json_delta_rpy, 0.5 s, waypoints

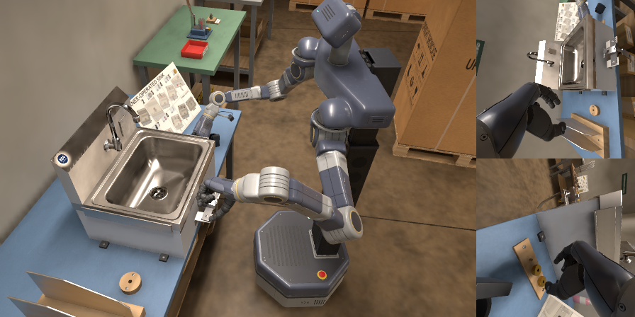R 548 -183 823, 57 0 -82, 1 100 0, 26, tips 15 18 124, 15 76 126, 6 43 75, -10 40 66, -21 39 60. L 457 476 1173, 54 20 -82, -47 88 -10, 37, tips 15 -21 124, 24 -73 125, 6 -73 125, -10 -41 66, -22 -39 60. Base. Camera 410 1069 1927, -4 -72 -69, -100 3 2

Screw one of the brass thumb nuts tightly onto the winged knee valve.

{"right": {"position": {"x": 15.3, "y": 9.6, "z": -51.6}, "rotation": {"roll": -0.3, "pitch": -0.6, "yaw": 0.5}, "thumb": {"thumb_x": -0.1, "thumb_y": 0.1, "thumb_z": 0.0}, "index": {"index_x": 0.0, "index_y": -0.1, "index_z": -0.8}, "middle": {"middle_x": 0.0, "middle_y": 0.1, "middle_z": 0.2}, "ring": {"ring_x": 0.1, "ring_y": 0.0, "ring_z": 0.5}, "little": {"little_x": -0.1, "little_y": 0.1, "little_z": -0.6}}, "left": {"position": {"x": -0.3, "y": 0.0, "z": -0.1}, "thumb": {"thumb_x": 0.2, "thumb_y": 0.5, "thumb_z": 0.1}, "index": {"index_x": 0.6, "index_y": -0.3, "index_z": 0.0}, "middle": {"middle_x": 0.0, "middle_y": -0.1, "middle_z": 0.0}, "ring": {"ring_x": -0.1, "ring_y": -0.2, "ring_z": -0.2}, "little": {"little_x": 0.3, "little_y": 0.0, "little_z": 0.0}}, "base": {"forward": 0.0, "left": 0.1, "turn_left": 0.0}}
